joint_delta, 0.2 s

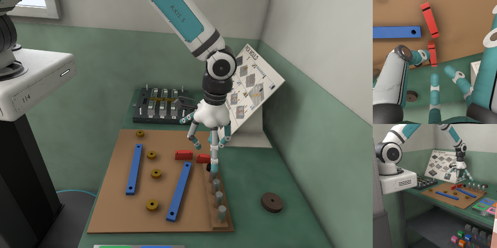R joints 0 43 91 1 47 -28, 649 6 85, 0 1 -100, 89 46 0, 37, tips 0 -27 147, 113 -37 129, 16 21 146, -15 21 146, -113 -36 129. Torso joints 707. Base. Camera 601 -517 502, -3 83 -56, 99 9 8

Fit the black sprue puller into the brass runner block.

R530525465494513626501t500500500i500500500m500500500r500500500l499500499 B500500500
